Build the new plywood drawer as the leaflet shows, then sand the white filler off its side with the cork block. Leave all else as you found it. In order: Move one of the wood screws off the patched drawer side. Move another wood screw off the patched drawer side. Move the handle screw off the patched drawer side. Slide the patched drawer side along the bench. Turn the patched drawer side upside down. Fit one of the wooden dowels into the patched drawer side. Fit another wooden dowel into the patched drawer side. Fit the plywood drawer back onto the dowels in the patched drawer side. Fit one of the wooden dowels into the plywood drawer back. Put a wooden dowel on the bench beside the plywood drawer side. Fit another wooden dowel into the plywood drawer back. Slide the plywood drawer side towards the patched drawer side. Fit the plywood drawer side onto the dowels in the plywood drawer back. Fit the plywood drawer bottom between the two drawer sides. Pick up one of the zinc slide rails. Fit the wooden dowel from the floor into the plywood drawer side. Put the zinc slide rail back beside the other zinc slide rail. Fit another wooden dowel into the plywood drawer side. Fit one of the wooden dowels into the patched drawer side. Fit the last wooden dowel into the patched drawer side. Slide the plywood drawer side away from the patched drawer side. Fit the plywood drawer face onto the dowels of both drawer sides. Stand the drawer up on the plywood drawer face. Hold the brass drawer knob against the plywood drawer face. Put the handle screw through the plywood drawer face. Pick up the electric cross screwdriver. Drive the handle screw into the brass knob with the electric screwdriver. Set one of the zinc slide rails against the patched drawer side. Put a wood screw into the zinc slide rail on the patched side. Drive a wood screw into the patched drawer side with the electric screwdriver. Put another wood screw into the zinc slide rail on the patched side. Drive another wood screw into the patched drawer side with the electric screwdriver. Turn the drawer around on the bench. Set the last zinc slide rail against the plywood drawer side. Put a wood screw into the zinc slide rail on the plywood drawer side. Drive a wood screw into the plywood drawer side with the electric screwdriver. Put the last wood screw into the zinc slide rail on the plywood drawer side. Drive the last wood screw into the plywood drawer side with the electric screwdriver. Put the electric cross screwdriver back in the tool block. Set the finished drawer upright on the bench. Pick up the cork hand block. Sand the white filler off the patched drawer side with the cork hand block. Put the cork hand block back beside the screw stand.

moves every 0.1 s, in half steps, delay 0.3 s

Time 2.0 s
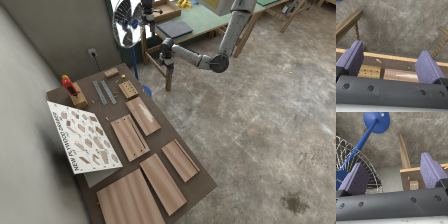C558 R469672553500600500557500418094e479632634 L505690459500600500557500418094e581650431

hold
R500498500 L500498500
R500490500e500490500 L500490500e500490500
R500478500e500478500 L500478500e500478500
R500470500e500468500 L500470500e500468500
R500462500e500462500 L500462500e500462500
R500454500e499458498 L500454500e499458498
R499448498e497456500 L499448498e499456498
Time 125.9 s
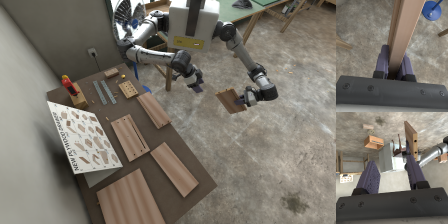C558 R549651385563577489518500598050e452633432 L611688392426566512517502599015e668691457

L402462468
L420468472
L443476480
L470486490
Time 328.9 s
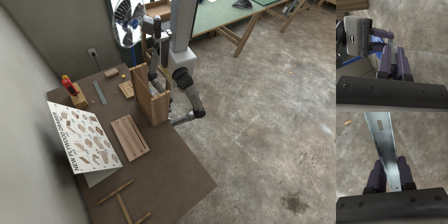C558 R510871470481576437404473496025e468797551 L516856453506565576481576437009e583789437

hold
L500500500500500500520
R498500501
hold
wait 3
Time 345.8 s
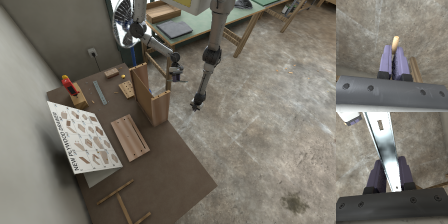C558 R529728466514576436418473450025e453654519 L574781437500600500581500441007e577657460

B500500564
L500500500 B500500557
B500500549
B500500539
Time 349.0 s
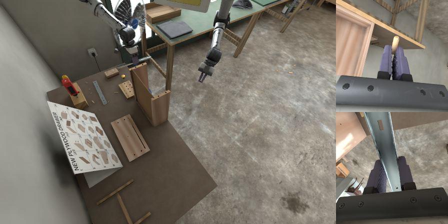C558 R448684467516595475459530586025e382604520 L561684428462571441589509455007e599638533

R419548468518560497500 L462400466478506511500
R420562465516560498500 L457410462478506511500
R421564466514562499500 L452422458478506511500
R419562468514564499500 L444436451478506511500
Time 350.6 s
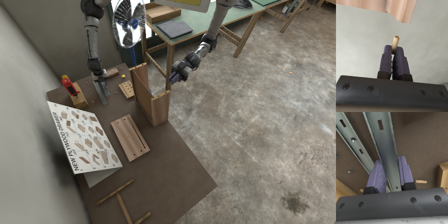C558 R390721446500600500590500544025e390618506 L507641382437508423577502436007e574657490

R500500500 L469516468
L484512482500500500500
hold
hold
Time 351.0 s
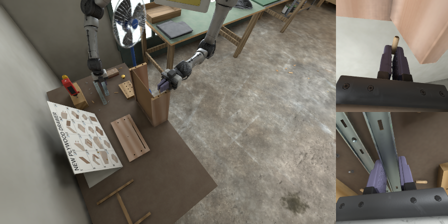C558 R390721446500600500589500545025e390619506 L495642371435499424576500435007e570657475

L502500499
hold
L502502499
L502506499500500503500
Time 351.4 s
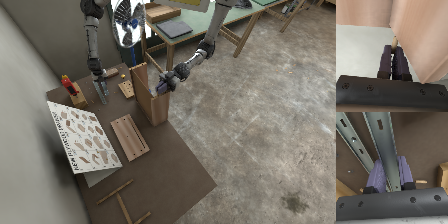C558 R390721446500600500589500545025e390619506 L494643370435499424576500435007e569657472

L502508499
L502508499
L500508500
L500508500
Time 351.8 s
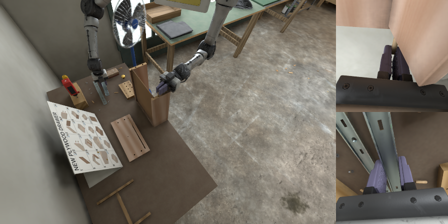C558 R390721446500600500589500545025e390619506 L494644370435499424576501435007e569657472

L500508500
L500510500
hold
hold
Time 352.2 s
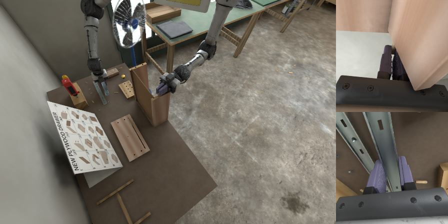C558 R390721446500600500589500545025e390619506 L494645370435498424576501435007e570657471

L500506500502500499510
L500506500502500499509
hold
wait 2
L500492500
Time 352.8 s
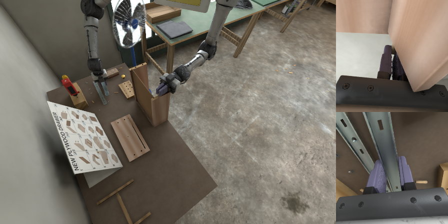C558 R390721446500600500589500545025e390619506 L494646370435498424576501435007e571657471

L500484500
L500480500502500499500
L500480500500500497485
L498486497
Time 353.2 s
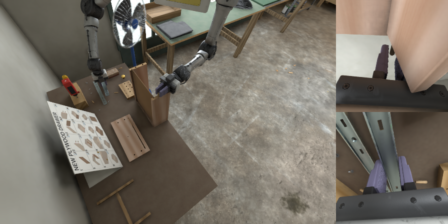C558 R390721446500600500589500545025e390619506 L495646370435499424576501435016e571657471

L496494495
L496498495
hold
hold
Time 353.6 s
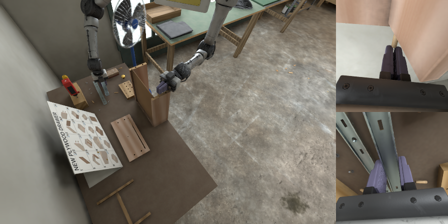C558 R390721446500600500589500545025e390619506 L494642369435500424576500435000e569657472

L500508500
L500516500
L501520502
L500526503
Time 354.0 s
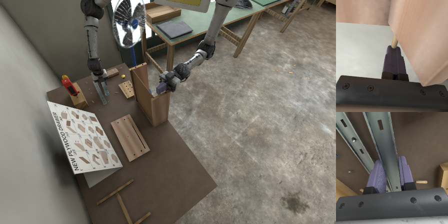C558 R390721446500600500589500545025e390619506 L494642369435500424576500435000e568656471

L500530503
L500532503503500498500
L500530503
hold
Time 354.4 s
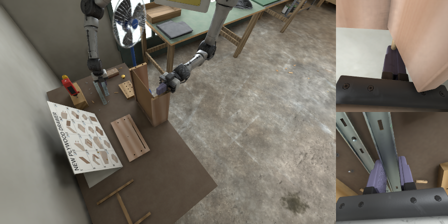C558 R390721446500600500589500545025e390619506 L494643369435498424576500435000e570656471

hold
L501534504
L501542504
L500548507
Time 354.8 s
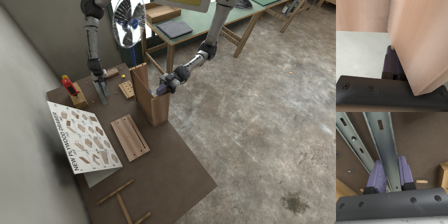C558 R390721446500600499589500545025e390619506 L494645369435497424576500435000e571657470

R501498504502500499500 L500552507
hold
R499500506
hold
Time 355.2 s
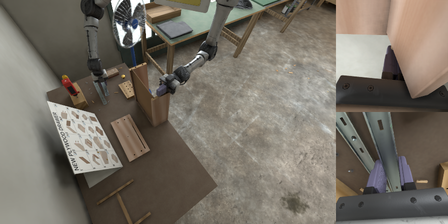C558 R390721446500600499589500545025e390619506 L494646369435496424576500435000e572657470

hold
L500550507
L500552507
hold
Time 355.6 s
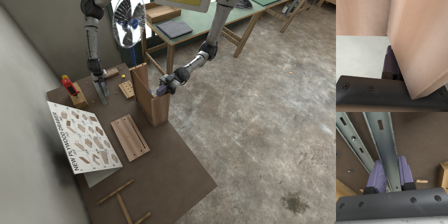C558 R390721446501600500589500545025e391619506 L494646369435496424576499435000e572657470

L499502506500500500510
L499502506500500500505
hold
hold
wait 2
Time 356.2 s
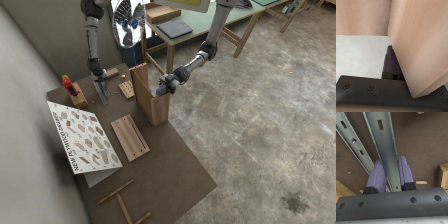C558 R390721447500600500589499545025e390619506 L494646369435496424576499435000e572657470

L500500500505500496500
L500496500509500496500
L501496502
L500498500502500499500
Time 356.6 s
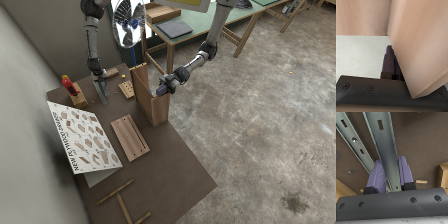C558 R390721446501600500589499545025e390619506 L494646369435496424576499435000e572657470

hold
R500502500
R500504500
R500518500
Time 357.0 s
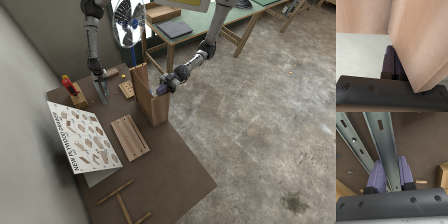C558 R390721446501600500589499545025e390619506 L494646369435500424576500435000e570657471

R502534499502500499500
R502536499
R500526497500500500512
R497514500
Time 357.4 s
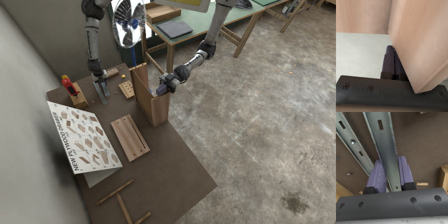C558 R390724446501600500589499545025e391620505 L494645369435500424576500435000e569657471

hold
hold
hold
hold
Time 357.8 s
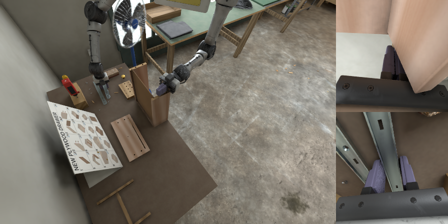C558 R390729446501600501589498545033e395624502 L494645369435500424576500435000e569657471

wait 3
R502502499
hold
hold
R503488500
R504474499500502500493
R505464496500514500500
